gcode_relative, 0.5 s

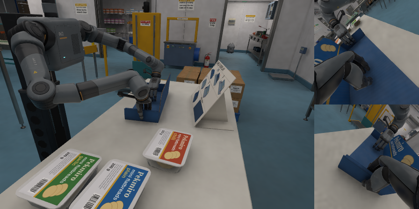R 540 -129 30, 0 0 -100, 5 100 0, 4, tips 16 36 122, 24 56 122, 6 57 122, -14 57 120. L 544 145 19, 0 0 -100, 5 100 0, 20, tips 18 -30 123, 25 -67 124, 6 -67 124, -14 -68 121. Base. Camera 716 -943 476, -11 90 -42, 99 13 3

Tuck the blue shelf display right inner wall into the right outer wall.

T1 G91 G1 X33.3 Y76.7 Z0.0 A0.0 B-0.1 C-1.9 S0.2
T2 G91 G1 X42.8 Y76.1 Z0.0 A0.0 B0.4 C-2.1 S23.9
